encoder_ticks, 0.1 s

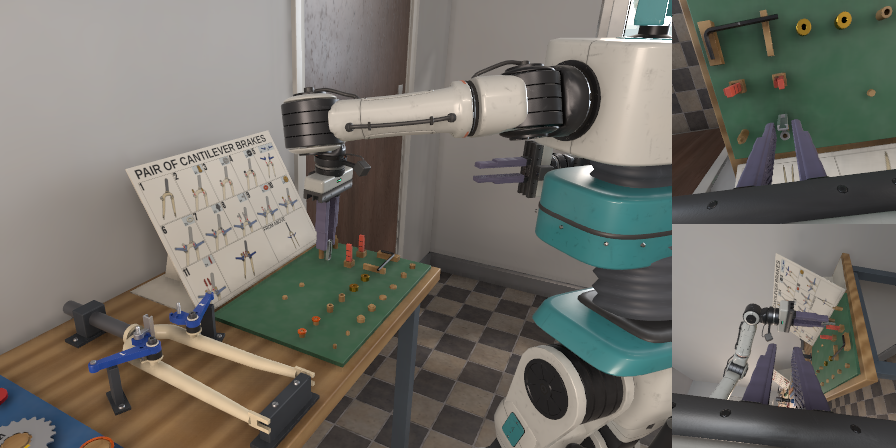R joints 32 44 -60 111 140 -27 -2, 390 51 198, 11 99 0, 0 0 -100, 22. L joints 72 72 -86 100 79 -77 -110, 439 411 52, 5 4 -100, -64 77 0, 23. Torso joints 385. Base. Camera -550 754 513, 87 -32 -37, -34 -94 1
2408,2554,1367,3315,3646,1736,2025,22,2867,2862,1070,3189,2944,1174,792,23,385,0,0,2048

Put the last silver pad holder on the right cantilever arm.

2407,2554,1367,3315,3646,1736,2025,22,2867,2861,1070,3189,2943,1174,794,0,385,0,0,2048
